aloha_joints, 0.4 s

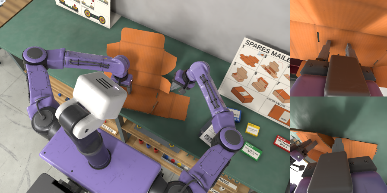R joints 76 18 97 65 -50 -86 50, 566 16 45, -15 50 -85, 24 -82 -52, 0. L joints 95 58 70 115 -69 -88 98, 447 223 15, 1 0 -100, 25 -97 0, 50. Torso joints 673. Base. Camera -56 -247 1131, 41 28 -87, 52 -85 -3
[1.663, 1.015, 1.215, 2.008, -1.197, -1.543, 1.703, 0.53, 1.332, 0.320, 1.697, 1.138, -0.866, -1.497, 0.873, 0.00, 0.673, 0.000, 0.000, 0.000]

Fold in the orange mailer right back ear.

[1.644, 1.011, 1.208, 1.999, -1.214, -1.525, 1.688, 0.53, 1.505, 0.180, 1.540, 1.251, -0.967, -1.606, 1.247, 0.00, 0.673, 0.000, 0.000, 0.000]
